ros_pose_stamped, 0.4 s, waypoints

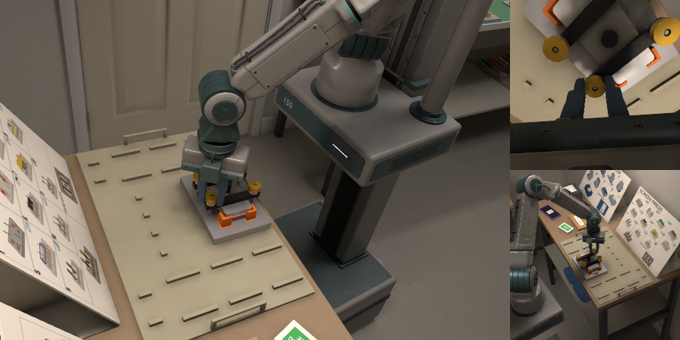R 503 138 78, -1 0 -100, -73 68 1, 23. Base. Camera 878 689 746, -49 -57 -66, -83 54 14
pose: {position: {x: 0.5032, y: 0.1380, z: 0.0780}, orientation: {x: 0.401, y: -0.916, z: -0.003, w: 0.004}}
gripper: {position: 0.0233}
base: {forward: 0.0000, left: 0.0000, turn_left: 0.000}

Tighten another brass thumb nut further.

pose: {position: {x: 0.4994, y: 0.1378, z: 0.0759}, orientation: {x: 0.159, y: -0.987, z: -0.001, w: 0.011}}
gripper: {position: 0.0004}
